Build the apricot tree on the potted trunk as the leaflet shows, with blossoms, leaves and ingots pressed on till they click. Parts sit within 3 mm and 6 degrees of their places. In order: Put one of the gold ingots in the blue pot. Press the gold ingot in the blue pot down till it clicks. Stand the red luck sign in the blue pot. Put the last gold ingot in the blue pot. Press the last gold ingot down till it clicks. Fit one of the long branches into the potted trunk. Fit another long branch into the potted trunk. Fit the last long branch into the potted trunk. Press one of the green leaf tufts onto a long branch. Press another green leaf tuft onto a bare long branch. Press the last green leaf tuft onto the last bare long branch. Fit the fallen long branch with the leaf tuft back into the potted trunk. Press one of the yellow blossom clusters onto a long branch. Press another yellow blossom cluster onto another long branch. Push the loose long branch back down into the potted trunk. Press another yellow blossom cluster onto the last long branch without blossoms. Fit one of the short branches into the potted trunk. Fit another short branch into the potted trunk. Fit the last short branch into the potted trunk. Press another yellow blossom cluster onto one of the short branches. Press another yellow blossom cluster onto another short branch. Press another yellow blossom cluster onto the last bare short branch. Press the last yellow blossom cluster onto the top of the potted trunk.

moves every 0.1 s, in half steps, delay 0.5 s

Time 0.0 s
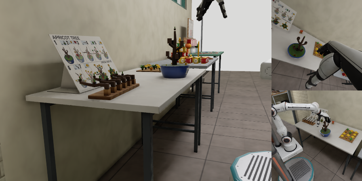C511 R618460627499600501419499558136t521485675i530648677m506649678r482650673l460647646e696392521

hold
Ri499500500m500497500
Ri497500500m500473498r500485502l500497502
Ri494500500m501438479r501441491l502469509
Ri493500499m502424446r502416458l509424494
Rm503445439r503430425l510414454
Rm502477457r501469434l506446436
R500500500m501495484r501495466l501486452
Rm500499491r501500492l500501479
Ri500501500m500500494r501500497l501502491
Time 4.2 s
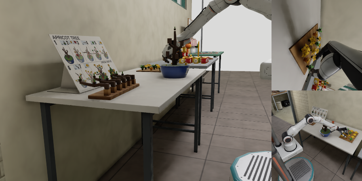C511 R570534714533558575408500540031t522530676i521603678m509562605r486557594l469555585e639438590

hold
hold
R500502497t500501500i500499500
R497520497501502499500t500506500i500495500
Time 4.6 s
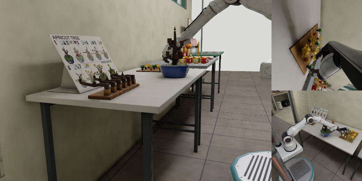C511 R570534714532558575408500540031t522530676i521603678m509562605r486557594l469555585e639438590

R493538498
R493542498500502500500i500495500
R496530498t500503500i500495500m500500501
R500518497t500503500i500495500
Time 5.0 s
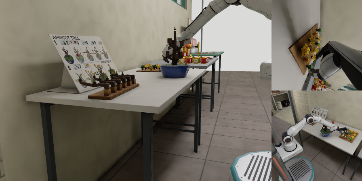C511 R570534714532558575408500540031t521530676i521603678m509562605r486557594l469555585e639438590

R501510499t500503500i500494500
Rt500504500i500494500
R501500499i500494500
Rt500504500i500494500
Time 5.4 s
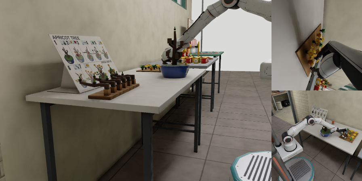C511 R568542714534557574409500541022t522536676i522598678m509561605r486557594l469555585e636444592

Rt499500500i500498499
Rt500504499i500495498m500500498r500500499l501500499
Rt500508498i501492497m500499495r500500496l501501496
Rt501510498i501491498
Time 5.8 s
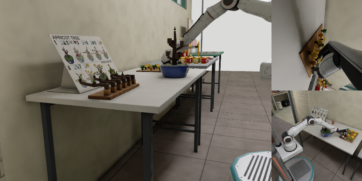C511 R568544714534557575409500541015t522540677i522591679m509561606r486557594l469555585e636445592

Rm500500495r500500496l501501496
R501496499t501510498i501491498m500500495r500500496l501501496
R501482499r500500496
R501464499m500500496r500501496l500501497
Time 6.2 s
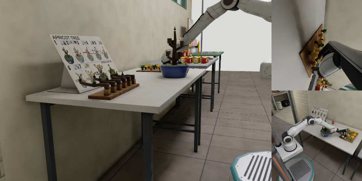C511 R568544714534557575409500541014t522540677i522589678m509562604r486557592l470556583e636445592

R504440499m500500496r500501496l500501497
R509422498
R506404495m500500496r499501496l500501497
R502396487
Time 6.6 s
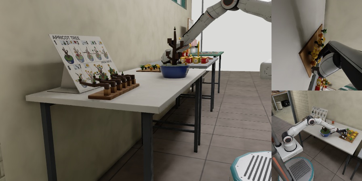C511 R568542714534557575409500541013t522541677i522589678m509561597r486557587l470557578e636444592

R495394480m500501497r499502498l500501497
R491394475
R487396471m500502498r500502499
R483396467
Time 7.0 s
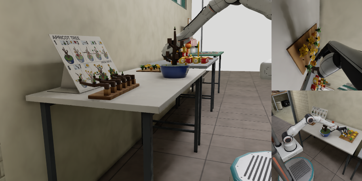C511 R569526714533557575409500541013t522541677i522589678m509561593r486558582l470558575e640434588

R481400461
R478404458
R477406453
R473408446
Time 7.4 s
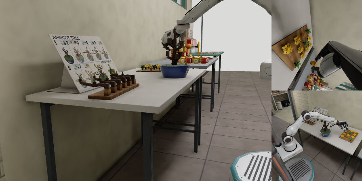C511 R567501708533557575409500541014t522541677i522589678m509563590r486560580l469559572e644423581

R472424436
R469444426
R463474417
R455498411
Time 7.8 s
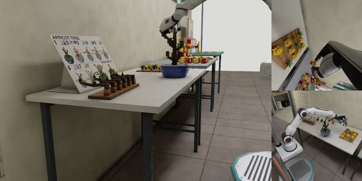C511 R563482700533557575409500541014t522541677i522589678m509564589r486560580l469559572e646415573

R448512409
R444516411
R442516412
R442518412
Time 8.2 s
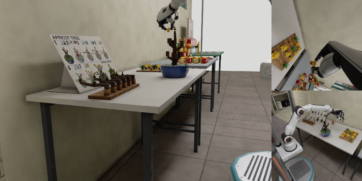C511 R554470682533557575409500541014t522541677i522589678m509564589r486560580l469559572e647410565

R448526412500498500500
R454534413
R463542415
R469552415
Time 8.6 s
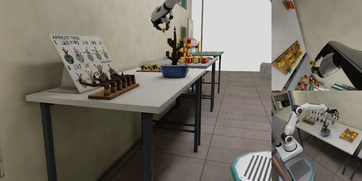C511 R543473665533557575409500541014t522541677i522589678m509564589r486560580l469559572e642410558

R480560418
R489568419
R500572425
R511572428
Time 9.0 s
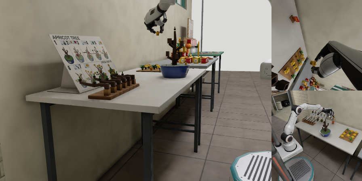C511 R532481645532557575408500540014t522541677i522589678m509564589r486560580l469559572e637412552

R525574435
R538576444
R553572458
R563562468
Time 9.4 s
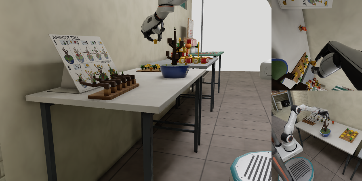C511 R529498625532557575408499540014t522541677i522589678m509564589r486560580l469559572e632414546

R555542480t499510497r500501499
R539524492
R520510498
hold
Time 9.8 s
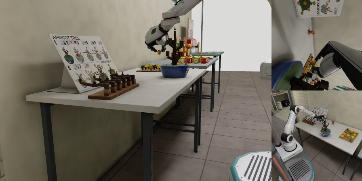C511 R537513615532557576408499540014t522541677i522589678m509564589r486560580l469559572e632414542

hold
hold
hold
R503498503
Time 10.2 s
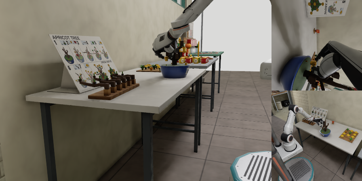C511 R545520612532557575408499540014t521541676i522589678m509564589r486561579l469559572e634412541

hold
Rt501510498
hold
hold
R497510500499506499500
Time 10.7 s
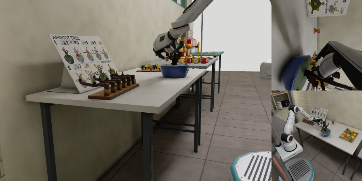C511 R545520612533557575408500540014t521541676i522589678m509564589r486561579l469559572e634412541

R494522500496508498500
R497528500496506498500
R503520500
R503512500
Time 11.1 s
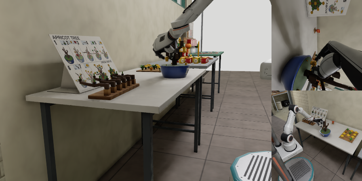C511 R545520612533557575408500540014t521541676i522589678m509564589r486561579l469559572e634412541

hold
hold
hold
Rt501505499i501496499
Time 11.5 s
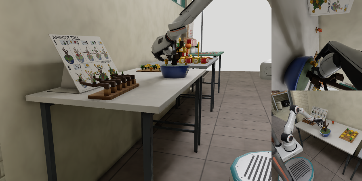C511 R544525612537559572410502544014t521541676i522589678m509564589r486561579l469559572e630416541

Rt499500500i500499500
Rt500499500i500501500
Rt500498500i500501500
Rt500498500i500502500
Rt500497500i500503500
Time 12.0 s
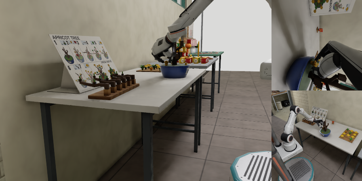C511 R544526612536559572410502544014t521541676i522589678m509564589r486561579l469559572e629416542

Rt500494500i499509500m500499506r500498505l501498505
Rt500495500l500498504
Rm499499511r500496506l501497508
Rm499500506r500498507l500499505
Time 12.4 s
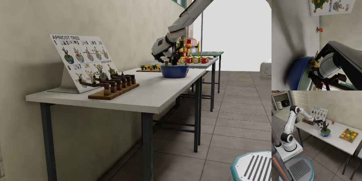C511 R544526612536559572410502544017t521539677i522591678m509564589r486561579l469559572e629416542

Rm500501505r500500506
Rm500500503r500500506l500500502
Rm500500503r500500503l501500502
R503496500m500500503r500500503l501500502
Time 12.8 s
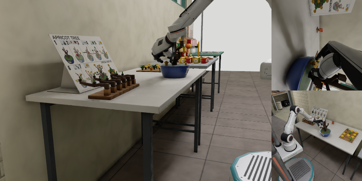C511 R544526612536559572410502544026t521533677i521599678m509563595r486559584l469557576e629416542

R504488499m500500503l501500502
R504478499m500500503l500500502
R512474495l500499502
R526476490
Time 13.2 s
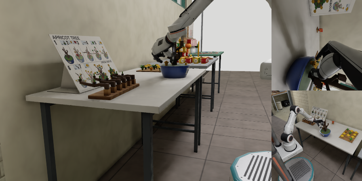C511 R544526612536559572410502544027t521533677i521601678m509562601r486557592l469556581e629416542

R535484485
R535494485
R528500489
R514500495
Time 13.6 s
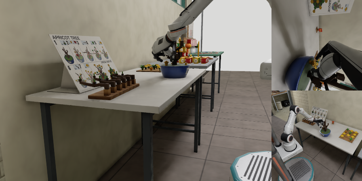C511 R544523612536559572410502544027t521533677i521601678m509562605r486558594l470556584e632414541

hold
hold
hold
R503504500
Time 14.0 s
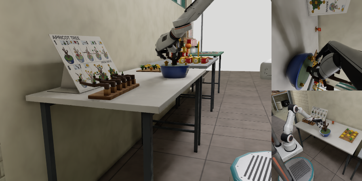C511 R551521608536559572410502543027t521533676i521601678m509562605r486557594l469555585e636410539

R503512500
R503520500
R503524500
R506522500
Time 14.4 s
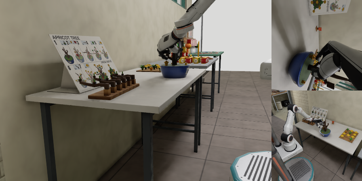C511 R552521608536559572410502544027t521533676i521601678m509562605r486557594l469555585e636410539

R506516500i501499500
R506500500i502499500
R506484500
R506482500
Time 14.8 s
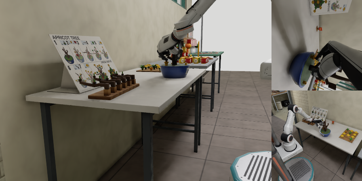C511 R551523608536559573410501544027t521533676i520600678m509562605r486557594l469555585e634411539

hold
Ri499500500
hold
R501496501
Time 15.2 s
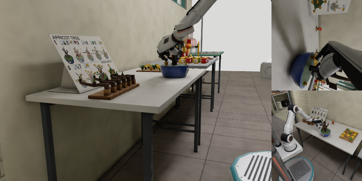C511 R552523608536559573410500544027t521533677i521600678m509562605r486557594l469555585e635411539

R501484501
R504468499500502500500
R511454488500508500500
R515446478501516501500
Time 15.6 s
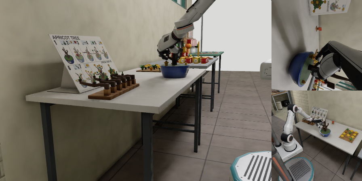C511 R552521608536559572410502544027t521533677i522600678m509562605r486557594l469555585e636410539

R525442464501528501500
R536446457501536499500
R544456463500538497500
R554472476500538497500
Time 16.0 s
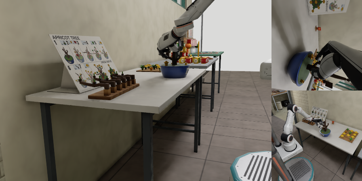C511 R552517608537559572411502545027t521533677i521600678m509562605r486557594l469555585e639408538

R570490491500540497500
R582502502500540497500
R585508507500538497500
R577508508501534499500
